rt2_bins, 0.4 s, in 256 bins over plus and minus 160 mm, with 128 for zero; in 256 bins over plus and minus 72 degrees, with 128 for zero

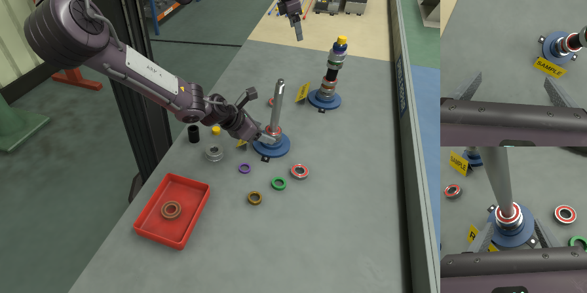R 449 -79 899, 46 61 -64, 80 -60 0, 71. L 380 364 1021, 30 17 -94, 50 -87 0, 110. Base. Camera 648 -691 1477, -35 61 -71, 88 48 -1

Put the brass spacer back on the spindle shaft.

0 141 64 123 128 128 128 123 128 127 128 128 128 128 0 128 128 128
